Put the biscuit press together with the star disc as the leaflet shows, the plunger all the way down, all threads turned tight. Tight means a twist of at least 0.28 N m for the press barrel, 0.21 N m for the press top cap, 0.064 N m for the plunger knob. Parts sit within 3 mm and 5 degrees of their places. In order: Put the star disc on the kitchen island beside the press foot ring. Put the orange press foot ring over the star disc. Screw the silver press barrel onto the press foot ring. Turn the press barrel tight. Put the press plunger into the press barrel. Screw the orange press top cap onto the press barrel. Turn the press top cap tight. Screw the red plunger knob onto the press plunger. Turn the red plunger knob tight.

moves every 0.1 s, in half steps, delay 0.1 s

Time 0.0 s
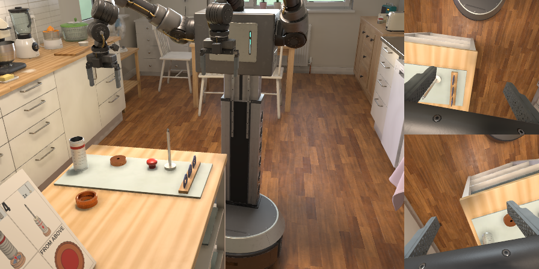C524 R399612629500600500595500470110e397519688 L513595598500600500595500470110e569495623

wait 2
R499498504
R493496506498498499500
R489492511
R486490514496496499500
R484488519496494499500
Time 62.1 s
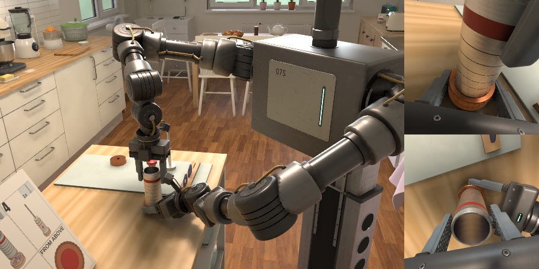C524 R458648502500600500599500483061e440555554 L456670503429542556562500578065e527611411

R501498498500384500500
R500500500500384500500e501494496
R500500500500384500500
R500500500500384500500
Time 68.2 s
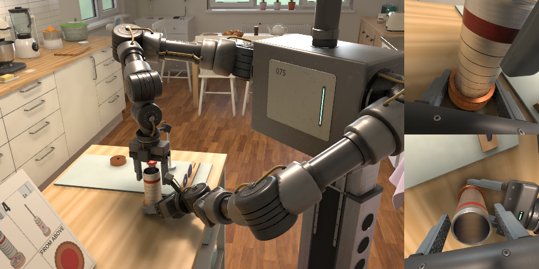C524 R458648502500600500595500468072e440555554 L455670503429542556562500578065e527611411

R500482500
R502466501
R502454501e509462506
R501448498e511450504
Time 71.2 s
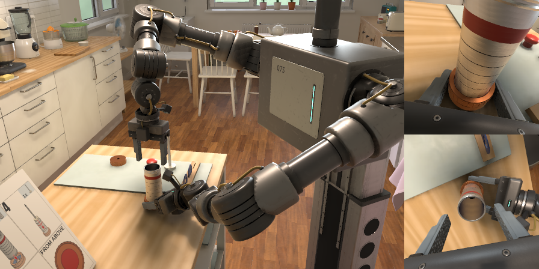C524 R458634507500600500593500464072e455542563 L456670508431542559565500576065e516611411

R499500465500492500500e501494460 L496500466500494500500 B499500488
R499498470500494500500 L499498470500494500500 B499500491
R500500474500494500500 L500498472500494500500 B500500494
R500500478 L500500478500494500500
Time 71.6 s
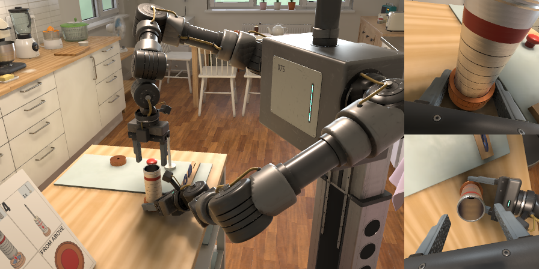C524 R458635505500600500594500465072e457541561 L456670507430542558564500577065e514611409

R500500483500496500500 L499500482
R499500487 L499500487
R501500492 L502498490500498500500
hold
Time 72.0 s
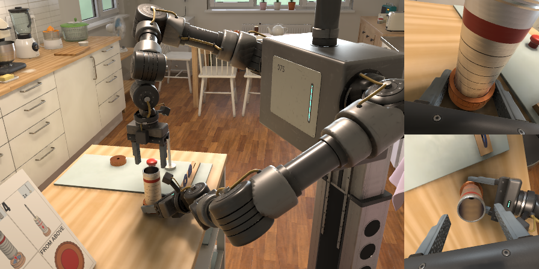C524 R457635502500600500594500467072e458541558 L455670504429542557563500578065e515611407

R501498498499498502500
hold
hold
hold
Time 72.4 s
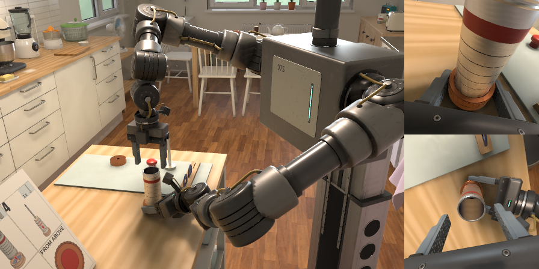C524 R458634502500600500595500468072e458541558 L456670503429542556562500578065e515611407

R500494504500498500500
R502486512500494500500
R504478532500484500500
R509474553500472500495
R514474583500458500500
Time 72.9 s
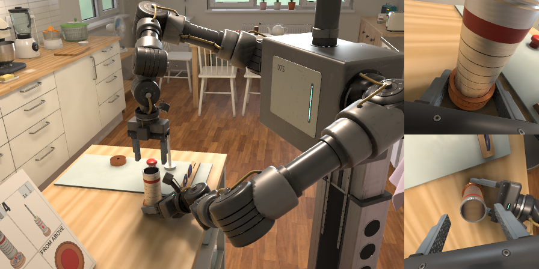C524 R458632505500600500597500474072e458540560 L455670503429542556562500578065e515611407

R516476606500446500495
R517480619500438500495e528484617
R517480623501434498500
R518480626503434499495
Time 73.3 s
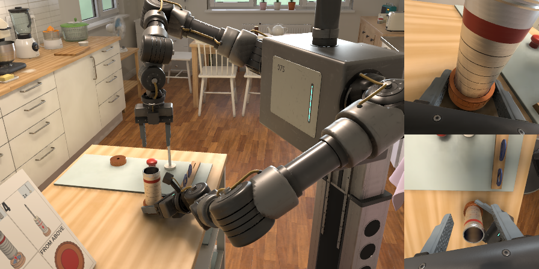C524 R461628525499600499600501509062e461537579 L455670503429542556562500578065e515611407

R518482626503434499500
R517486623502436501495
R517490614500440500500e561508611
R513496596500448500495e557502588
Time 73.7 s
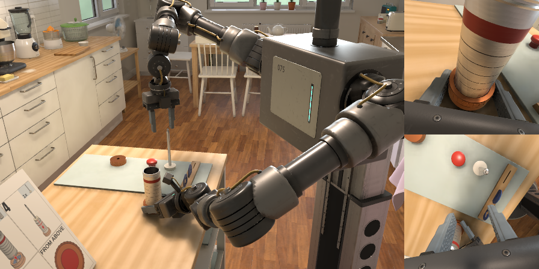C524 R464624548499600500587501550052e470538603 L456670503429542556562500578065e515611407

R510502573503460499500e544504563
R506508543503476499495e524512538
R504510523502488501500
R501508509502496501495
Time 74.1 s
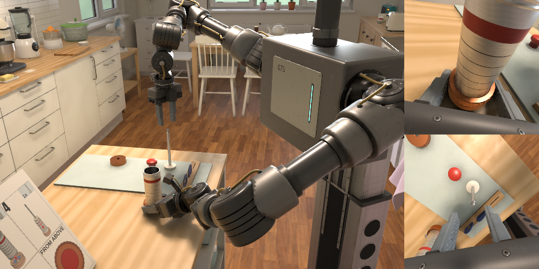C524 R466625560500600500573500569042e479539617 L456670503429542556562500578065e515611407

hold
R500500500500500500497
hold
hold
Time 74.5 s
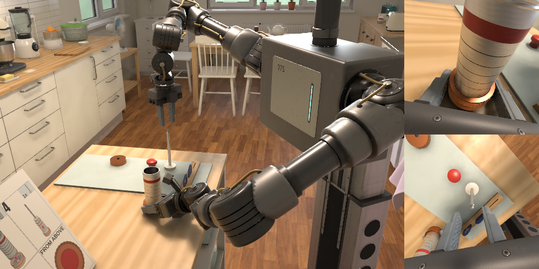C524 R466626561500600500572500569034e480540618 L455670503429542556562500578065e515611407

R502506501
R502514501
R502526501
R499536502
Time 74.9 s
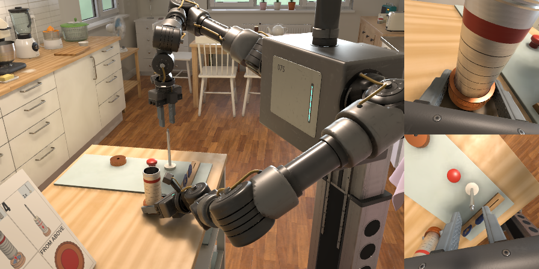C524 R466628561500600500572500569034e479541618 L456670503429542556562500578065e515611407

R499544502
R499544502
R502536501
R502524501
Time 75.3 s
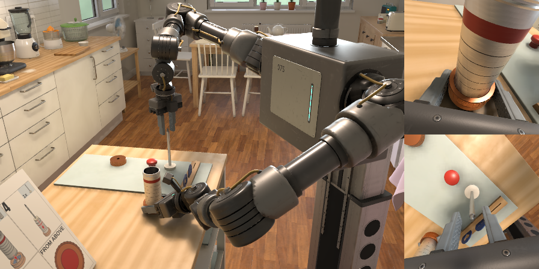C524 R465635562500600500572500569034e477545617 L455670503429542556562500578065e515611407

R502512501
hold
hold
R501500498500500500495
hold
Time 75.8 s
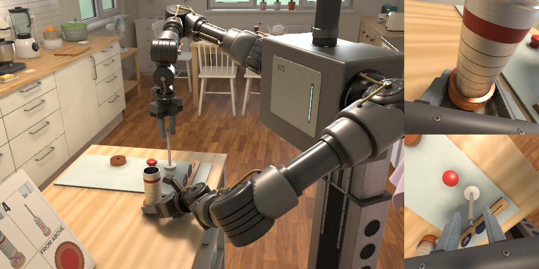C524 R466638562500600500572500569034e477547617 L456670503429542556562500578065e515611407

hold
R500498500500500500495
hold
R500498500500500500495
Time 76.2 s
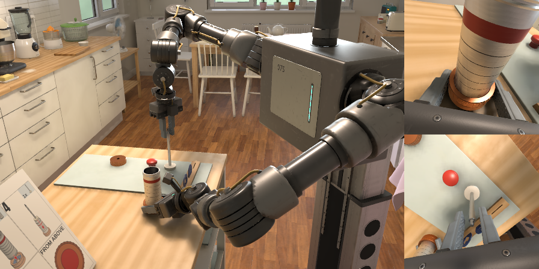C524 R466638562500600500572500569024e476547617 L455670503429542556562500578065e515611407

hold
R500500500500500500495
hold
R502500501500500500495
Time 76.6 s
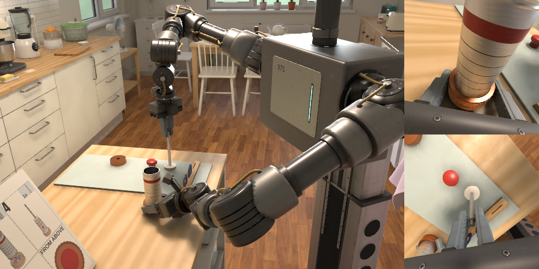C524 R465638562500600500572500569014e476547617 L455670503429542556562500578065e515611407

hold
R502500501500500500497
hold
hold
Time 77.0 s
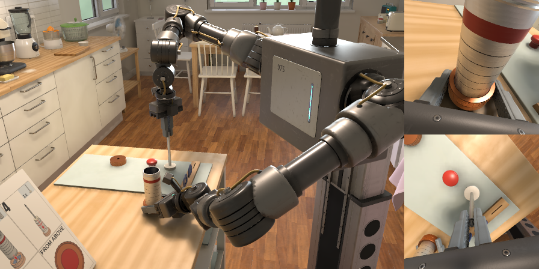C524 R466638562500600500572500569009e477547617 L455670503429542556562500578065e515611407

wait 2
R501490498500498500500
R500478494500496500500
R497462480500484500500e497466480
R496450462500470500500
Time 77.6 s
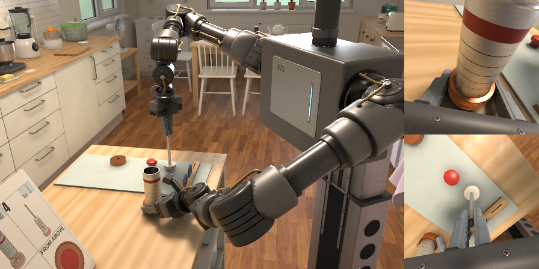C524 R465636561500600500571500571009e477546617 L455670504429542556562500578065e515611407

R491436436500450500500
R489428416500436500500
R485426399500422500500
R486428391500414500500
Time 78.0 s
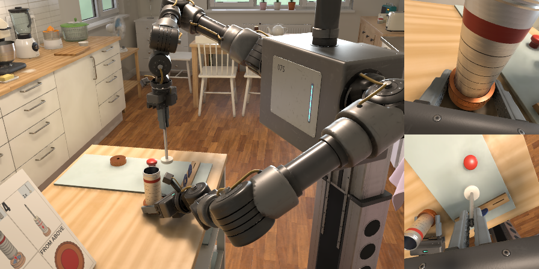C524 R464624549500600500543500590009e474537608 L455670503429542556562500578065e515611407

R485430388500410500500e482434394
R486432391500412500500
R485436397500420500500
R488446411499430502500
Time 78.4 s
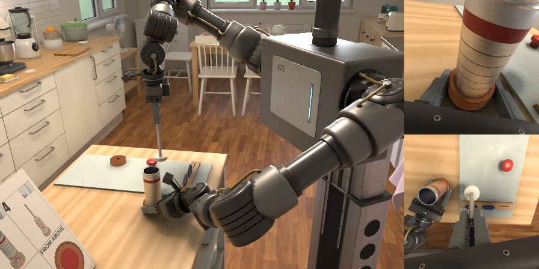C524 R461611528500600500487500599009e470525589 L455670503429542556562500578065e515611407

R491460436499448502500
R495472459498464499500
R497486480498482499500
R499494493
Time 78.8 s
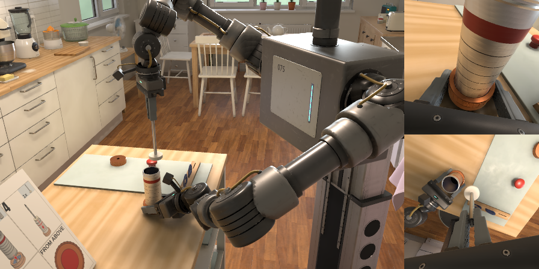C524 R459604517500600500456500590009e470519576 L456670503429542556562500578065e515611407

hold
hold
hold
R500500494
R500500485
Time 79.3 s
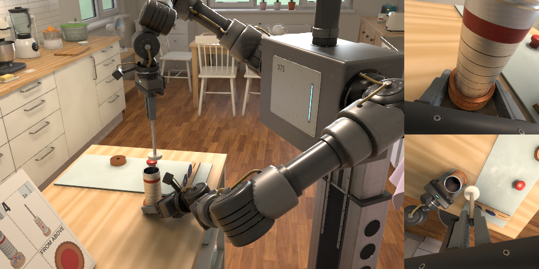C524 R459603516500600500455500589009e470518576 L455670503429542556562500578065e515611407

R497500471
R497500458
R497502449e497494447
R496504447
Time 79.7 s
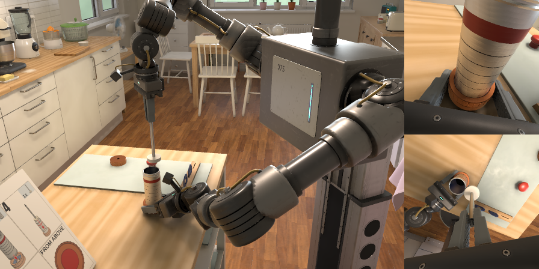C524 R458604512500600500455500590009e469518571 L455670503429542556562500578065e515611407

R495504453
R497504464
R499504480
R499504491
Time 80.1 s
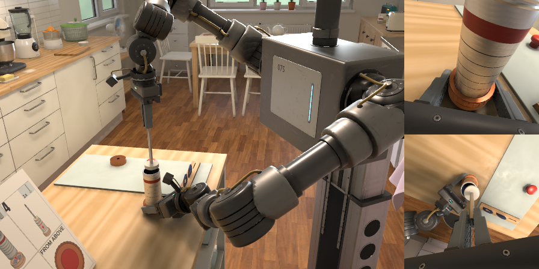C524 R458604503500600500455500590009e469518562 L456670503429542556562500578065e515611407

hold
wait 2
R503500499
R503502499
R503504499
